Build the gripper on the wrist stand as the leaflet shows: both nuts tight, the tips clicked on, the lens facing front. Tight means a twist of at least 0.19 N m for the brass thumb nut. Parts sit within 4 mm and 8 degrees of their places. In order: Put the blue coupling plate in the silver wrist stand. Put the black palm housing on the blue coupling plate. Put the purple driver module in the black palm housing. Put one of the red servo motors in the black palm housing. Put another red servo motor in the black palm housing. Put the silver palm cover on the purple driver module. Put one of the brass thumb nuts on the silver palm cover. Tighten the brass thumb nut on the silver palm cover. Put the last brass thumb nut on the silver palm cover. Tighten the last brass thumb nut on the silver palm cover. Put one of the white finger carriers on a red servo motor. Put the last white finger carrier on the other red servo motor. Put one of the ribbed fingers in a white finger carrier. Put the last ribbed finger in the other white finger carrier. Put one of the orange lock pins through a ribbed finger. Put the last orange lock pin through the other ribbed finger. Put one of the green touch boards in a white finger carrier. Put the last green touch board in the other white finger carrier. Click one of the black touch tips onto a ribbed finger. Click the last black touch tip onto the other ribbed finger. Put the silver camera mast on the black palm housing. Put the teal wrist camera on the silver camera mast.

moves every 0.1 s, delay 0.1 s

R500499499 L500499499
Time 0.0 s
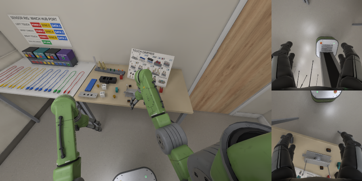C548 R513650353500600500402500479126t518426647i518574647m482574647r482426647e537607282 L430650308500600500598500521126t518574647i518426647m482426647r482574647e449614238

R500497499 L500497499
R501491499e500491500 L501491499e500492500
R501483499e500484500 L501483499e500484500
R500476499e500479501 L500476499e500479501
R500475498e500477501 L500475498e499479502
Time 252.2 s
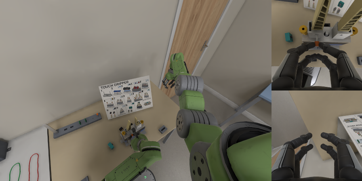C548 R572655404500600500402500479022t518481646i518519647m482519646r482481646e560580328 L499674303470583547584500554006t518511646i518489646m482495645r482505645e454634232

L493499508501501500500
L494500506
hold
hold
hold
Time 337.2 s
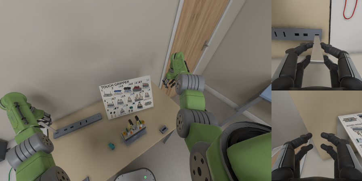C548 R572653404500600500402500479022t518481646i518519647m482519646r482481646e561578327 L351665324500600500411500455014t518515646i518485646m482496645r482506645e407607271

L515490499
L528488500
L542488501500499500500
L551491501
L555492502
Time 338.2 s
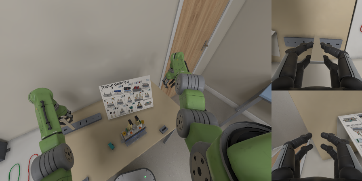C548 R572653404500600500402500479022t518481646i518519647m482519646r482481646e560578328 L391658326499600500412499453013t518515646i518485646m482496645r482506645e432610261

L554494502499498498500
L554495502
L554495502
L554494502500499499500
L554494502
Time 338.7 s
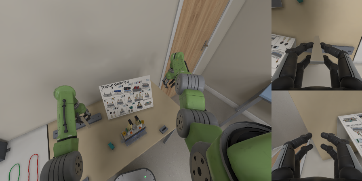C548 R572653404500600500402500479022t518481646i518519647m482519646r482481646e560578328 L420655328499600500413499451013t518515646i518485646m482496645r482506645e443608255

L554494502500499499500
L554494502500498499500
L554495502
L554495501499499499500
L554494501499499499500
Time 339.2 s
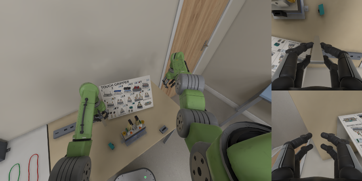C548 R572653404500600500402500479022t518481646i518519647m482519646r482481646e560578328 L449652330499600500414499448013t518515646i518485646m482496645r482506645e451607254

L554494502500499499500
L552495502
L550495502500499499500
L544496501
L534497500500499499500
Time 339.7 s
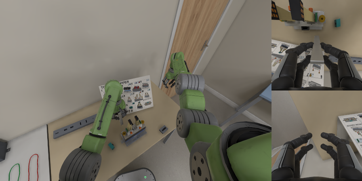C548 R572653404500600500402500479022t518481646i518519647m482519646r482481646e560578328 L478650331499600499415499447013t518515646i518485646m482496645r482506645e459604258

L524500500
L516505500
L509505499
L503502498
L500500498501500499500
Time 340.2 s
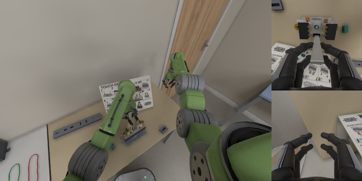C548 R572653404500600500402500479022t518481646i518519647m482519646r482481646e560578327 L491651332499600499416499446013t518515646i518485646m482496645r482506645e464603261

hold
L499499499
L499500499
L500502497
Re499500501 L500503497e500507501
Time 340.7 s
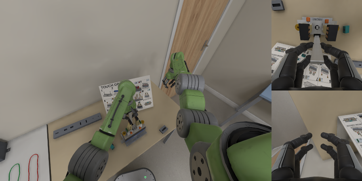C548 R572653404500600500402500479022t518481646i518519647m482519646r482481646e560578328 L491651332500600500416500446013t518515646i518485646m482496645r482506645e463603261

L500503498e501507502
Re501500501 L499503498e501507502
L499502498e500506501
L499502498e500504501
Le500502501
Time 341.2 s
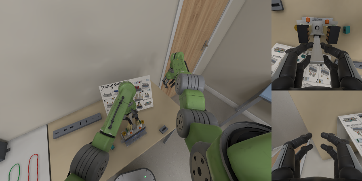C548 R572653404500600500402500479022t518481646i518519647m482519646r482481646e560578328 L492653331500600500416500446013t518515646i518485646m482496645r482506645e464607261

hold
L499501499
hold
hold
L499503498
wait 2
L499498499
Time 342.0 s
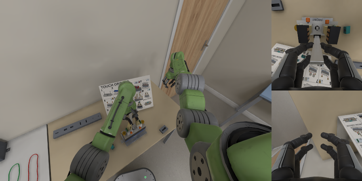C548 R572653404500600500402500479022t518481646i518519647m482519646r482481646e560578328 L492653332500600500416500446013t518515645i518485646m482496645r482506645e464607261

L499493499
L499493499
hold
hold
hold
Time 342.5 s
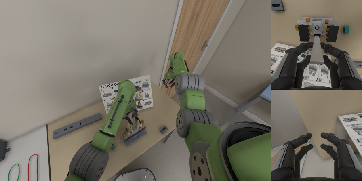C548 R572653404500600500402500479022t518481646i518519647m482519646r482481646e560578327 L492651331500600500416500446013t518515645i518485646m482496645r482506645e464605261

hold
hold
L498500499
hold
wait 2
L499500498
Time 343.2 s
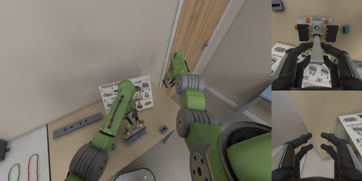C548 R572653404500600500402500479022t518481646i518519647m482519646r482481646e560578327 L491651331500600500416500446013t518515645i518485646m482496645r482506645e464605261

L499501498
Re500500502 L499502498e500507502
L499502498e500507502
L499502499e500504501
L499503499e500503501
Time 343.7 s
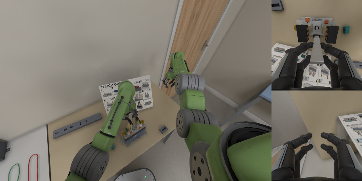C548 R572653404500600500402500479022t518481646i518519647m482519646r482481646e560578328 L491652331500600500416500446013t518515645i518485646m482496645r482506645e464607261

Le500502501
hold
hold
hold
L499506498
L499513499
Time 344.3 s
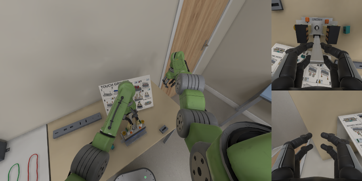C548 R572652404500600500402500479022t518481646i518519647m482519646r482481646e560578327 L491653331500600500416500446013t518515645i518485646m482496645r482506645e463608261

L499515499500500499500
L499513499
L500508498
hold
hold
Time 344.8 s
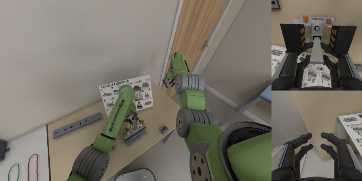C548 R572652404500600500402500479022t518481646i518519647m482519646r482481646e560578327 L491659331501600500416500446013t518515645i518485646m482496645r482506645e463611260

hold
Lt500489496i500516494m500515492r500485492
Lt500501500i500501500m500501500r500499500
Li500499500m500499500r500501500
Lt500501500i500499500m500499500r500501500
Lt500501499i500499499m500499499r500501499
Lt500502499i500498499m500498499r500502499
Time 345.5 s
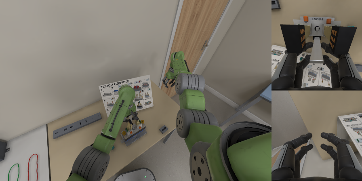C548 R572652404500600500402500479022t518481646i518519647m482519646r482481646e560578327 L491659331501600500416500446018t518517646i518483646m482494646r482509646e463611260

Lt500508500i500492500m500488500r500512500
Lm500484501r500513501
L499500499t500504501i500496501r500511501
Lt500500501i500500501
Lt500498500i500501500
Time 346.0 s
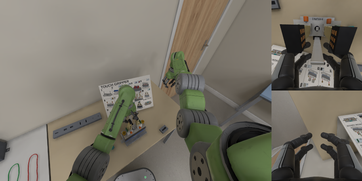C548 R572652404500600500402500479022t518481646i518519647m482519646r482481646e560578328 L491659331501600500416500446033t518525646i518476646m482479646r482521646e463611261

hold
Lt500499500m500499500
hold
hold
L497492500500498500500t500506500i500494500m500494500r500506500
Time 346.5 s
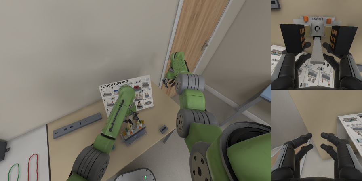C548 R572652404500600500402500479022t518481646i518519647m482519646r482481646e560578328 L491659331501600500416500446030t518523646i518477646m482477646r482523647e463611261

L493487503500495501500t500512500i500488500m500488500r500512500
L482500507499486502500t500512500i500488500m500488500r500512500
L472516507498476503500
L466518497497469504500
L465511486497466506500
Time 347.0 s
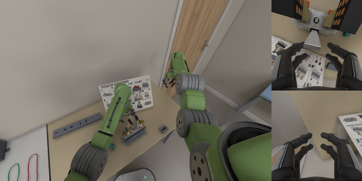C548 R572652404500600500402500479022t518481646i518519647m482519646r482481646e560578328 L482661334498600497433496426055t518536646i518465646m482465647r482535647e462610263

L466507478497465507500e491503488
Re500501501 L467505473497465508500e491509486
L470507471498465509500e493508485
L474509470499465510500e494508484
L478514468499464511500e495510481
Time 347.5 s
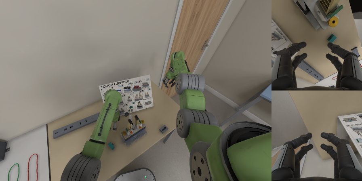C548 R572652404500600500402500479022t518481646i518519647m482519646r482481646e560578328 L465665322489599488495487401056t518536646i518464646m482464646r482536646e457612255

Re500500501 L482519466499464511500e495512480
L487523463500465511500e496510477
L491526461501467512500e496508475
Re500500500 L494524465501472511500e497510479
L496521472501477508500
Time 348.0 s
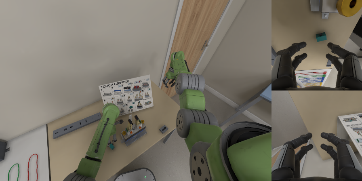C548 R572652404500600500402500479022t518481646i518519647m482519646r482481646e560578328 L457677302479595478558494419056t518536646i518464646m482464646r482536646e454617242

L497519481501485506500
L498516489501491504500
L498509495
hold
L499500499
